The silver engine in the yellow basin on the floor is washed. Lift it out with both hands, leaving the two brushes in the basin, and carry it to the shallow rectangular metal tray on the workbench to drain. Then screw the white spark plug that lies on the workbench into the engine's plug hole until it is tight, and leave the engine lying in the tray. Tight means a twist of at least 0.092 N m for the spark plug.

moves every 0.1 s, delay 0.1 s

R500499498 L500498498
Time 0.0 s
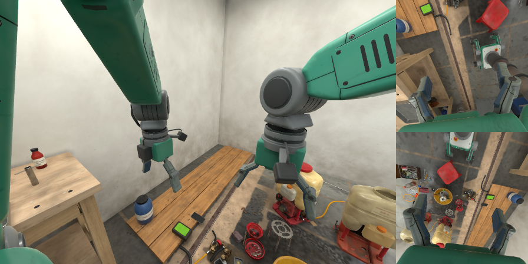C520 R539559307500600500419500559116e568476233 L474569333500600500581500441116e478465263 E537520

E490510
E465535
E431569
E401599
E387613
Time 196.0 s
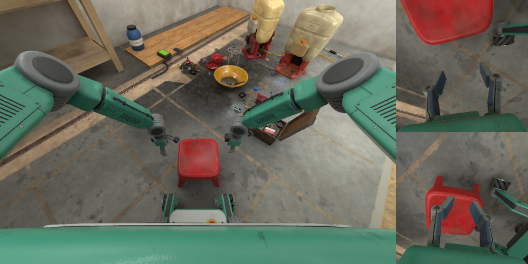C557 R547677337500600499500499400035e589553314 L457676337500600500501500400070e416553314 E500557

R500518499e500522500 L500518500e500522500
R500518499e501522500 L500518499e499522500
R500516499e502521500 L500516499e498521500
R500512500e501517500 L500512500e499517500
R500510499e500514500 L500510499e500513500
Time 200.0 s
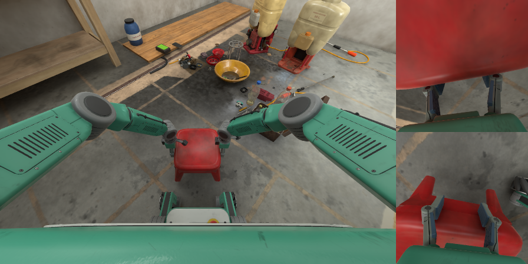C557 R538692345501600500501500400070e576570309 L465692345499600500501500400070e428569310 E500557

R492459522 L509459522
R492459522 L509459522
R492459522 L510459521
R493459522 L509459522
R492458523 L509459522
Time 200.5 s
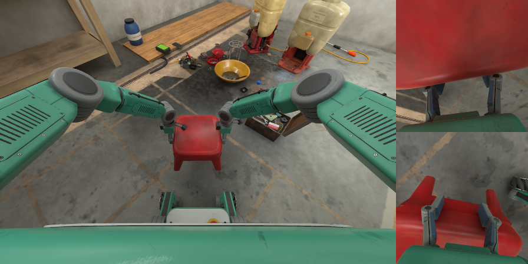C557 R538673357501600500501500400070e578557314 L465673357499600500500500400070e426556314 E500557

R492459523 L509459522
R492461521 L509461521
R493467517 L509467516
R493474512 L509474512
R492484506 L508483506
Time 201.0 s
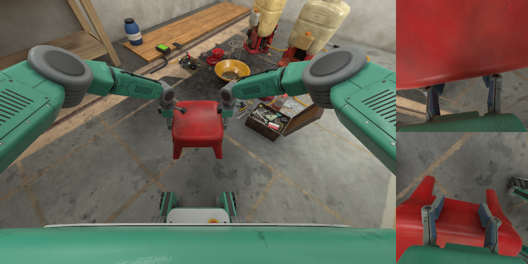C557 R538657368501600500501500400070e579549315 L466657367499600500501500400070e425549315 E500557

R492491502
hold
hold
L508496499 B504499500
B516500500
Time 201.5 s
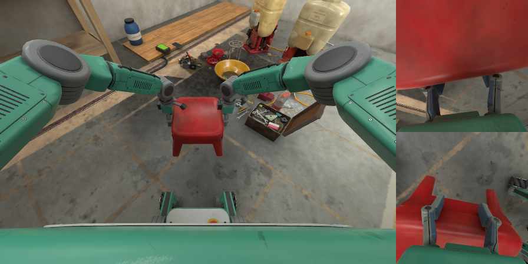C557 R538654369501600500501500400070e579547315 L466654369499600500500500400070e425547315 E500557

R493496499 B532500500
B545500500
B551500500
B550500499
B541500499
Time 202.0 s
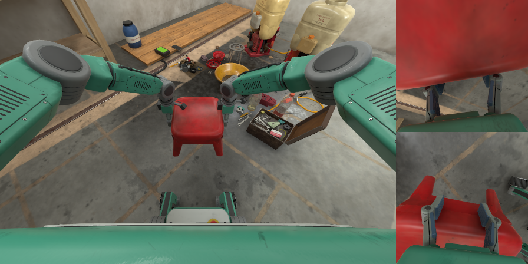C558 R538654369501600500500500400070e579547315 L466654369499600500500500400070e426547315 E500557

B526500500
L508494497 B512500500
B514500500
B528500500
B543500500
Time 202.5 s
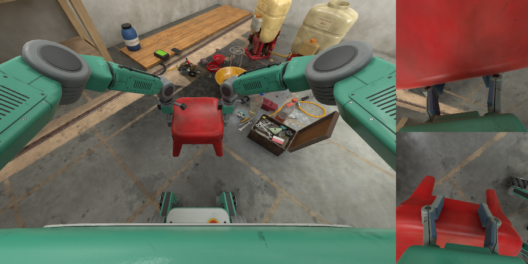C557 R538653370501600501500501400070e579547315 L466653370499600500500500400070e425547315 E500557

B550500500
B550500500
B542500500
B528500500
B514500500
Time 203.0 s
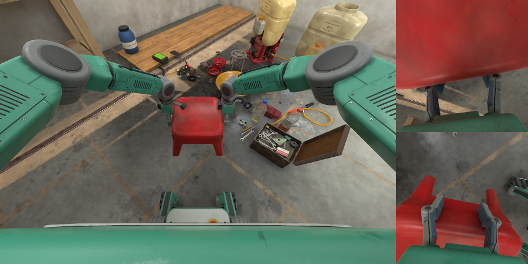C558 R538654369501600500500500400070e579547313 L466654369499600499500499400070e426547313 E500557

B513500500
B525500500
B540501500
B549501500
B550500499
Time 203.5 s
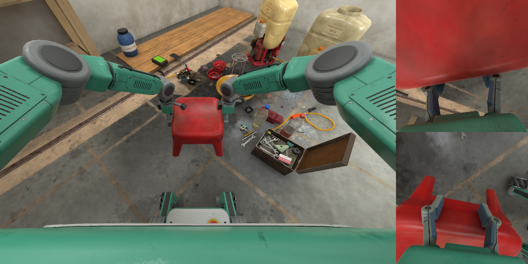C557 R538654369501600500500500400070e579547313 L465654369499600500500500400070e425547313 E500557

B544500499
B532500500
B516500500
B512500500
B522500500
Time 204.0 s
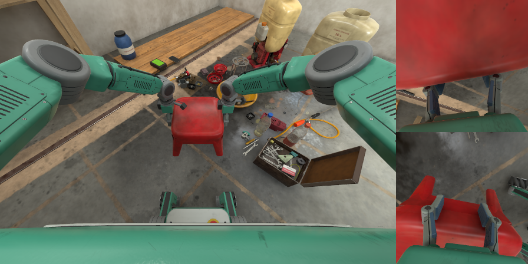C558 R538654369501600500500500400070e579547315 L466654369499600499500499400070e425547315 E500557

B537500500
B548500500
B551500501
B546500501
B535500500
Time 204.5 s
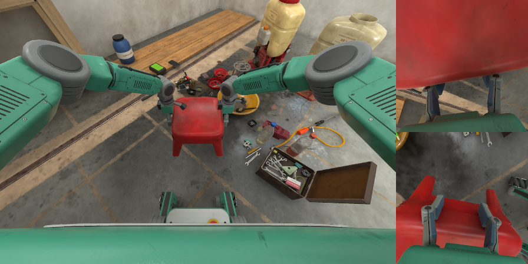C558 R538654369501600500500500400070e579547312 L466654369499600499500499400070e426547313 E500557

B519500500
B511500500
B519500500
B534500500
B546500500
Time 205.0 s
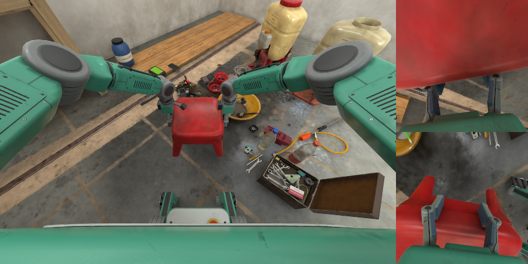C557 R538653370501600500500500400070e579547314 L466653370499600500500500400070e425547314 E500557

B551500500
B548500500
B537500500
B522500500
B512500500
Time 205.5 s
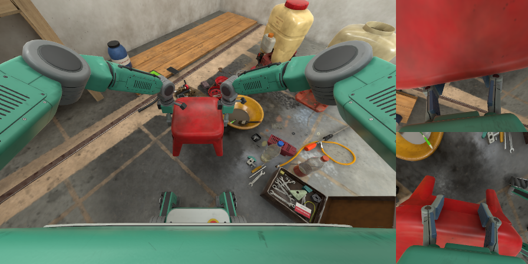C558 R538654369501600500500500400070e579547314 L466654369499600499500499400070e426547314 E500557

B517501500
B531501500
B545500500
B551500500
B549500500
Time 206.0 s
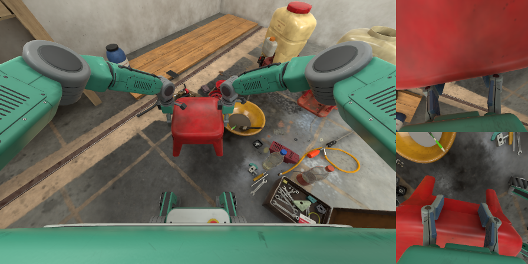C557 R538654369501600500500500400070e579547313 L466654369499600500500500400070e426547313 E500557

B540500500
B526500500
hold
hold
hold
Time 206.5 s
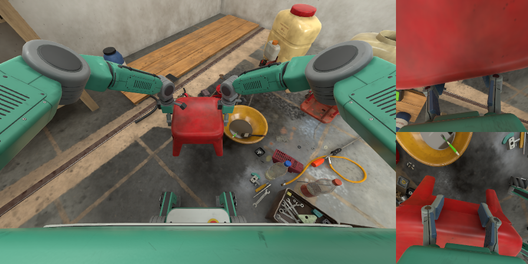C558 R538654369501600500500500400070e579547315 L466654369499600499500499400070e425547315 E500557

hold
hold
hold
R492509491 L508509490
R491522482 L507522482
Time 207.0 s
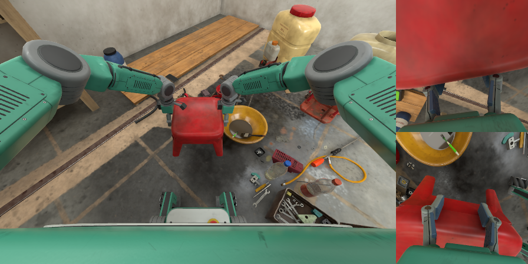C557 R538655369501600500500500400070e579548315 L465655369499600500500500400070e426548316 E500557

R491533476 L506533476
R491534475 L506534475
R490536473 L506536473
R490536474e491527493 L506535474e505526493
R491536474e491529491 L507536474e506528492
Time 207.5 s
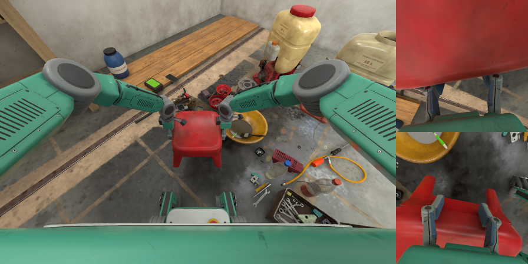C557 R537673357501600500500500400070e577556314 L465673357499600500500500400070e427555314 E500557

R491536474e490529490 L507536473e508529492
R491536474e489530489 L506536473e509528490
R490536474e488531487 L506536473e509530489
R490532476e488529487 L506532476e509528488
R491527480e489526487 L507527480e509526488
